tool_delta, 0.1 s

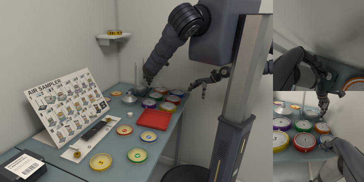R 392 485 1080, -36 92 -13, -59 -12 80, 96, tips 15 -12 123, 21 106 124, 4 106 125, -13 107 122, -28 104 102. L 103 501 1351, -5 99 9, 46 11 -88, 1, tips 15 -38 124, 23 -53 125, 6 -55 125, -10 -43 56, -22 -41 51. Camera 572, 0 40 92, 100 1 0

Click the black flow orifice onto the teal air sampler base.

R500500500500500500500t500500500i500500500m500500500r500500500 L500501504498499497499t499492497i499503499m500506497r500500500l500500500
